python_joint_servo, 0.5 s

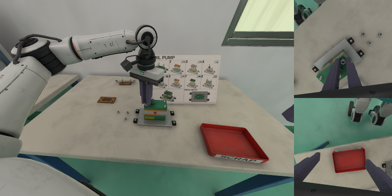R joints 145 47 -116 96 -52 103 -135, 400 -259 273, 0 1 -100, 0 100 1, 128. L joints 107 39 -92 96 -76 97 -133, 468 179 131, 0 0 -100, 20 98 0, 17. Torso joints 298. Base. Head 24 38. Camera 149 35 429, 72 32 -62, 40 -92 0
right.servo_j([2.539, 0.817, -2.030, 1.680, -0.909, 1.793, -2.354])
right.gripper.move(0.128)
left.servo_j([1.866, 0.677, -1.598, 1.678, -1.328, 1.701, -2.327])
left.gripper.move(0.017)
torso.move(0.298)
base.move(0.000, 0.000, 0.000)
head.move(0.414, 0.668)

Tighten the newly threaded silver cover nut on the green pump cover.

right.servo_j([2.539, 0.816, -2.029, 1.679, -0.909, 1.794, -2.354])
left.servo_j([1.921, 0.672, -1.664, 1.671, -1.290, 1.671, -1.385])
left.gripper.move(0.023)
head.move(0.412, 0.667)
